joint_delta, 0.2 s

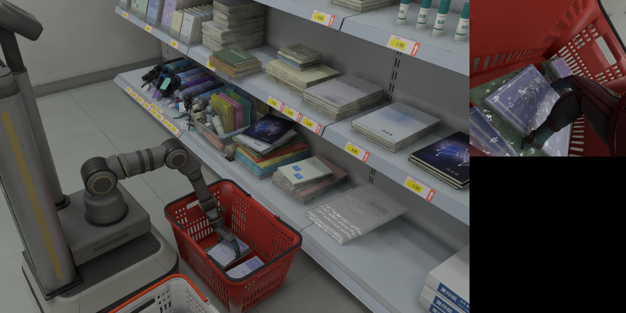R joints 11 80 3 82 -84 41 147, 460 -174 70, -6 -5 -100, 15 -99 4, 81, tips 13 -18 99, 18 95 101, 3 94 103. Torso joints 8. Base. Camera -286 -1175 1378, 51 65 -56, 79 -61 0

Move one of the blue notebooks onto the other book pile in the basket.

R510476510522496505495500t501523506i500481505m500489502 B500500500
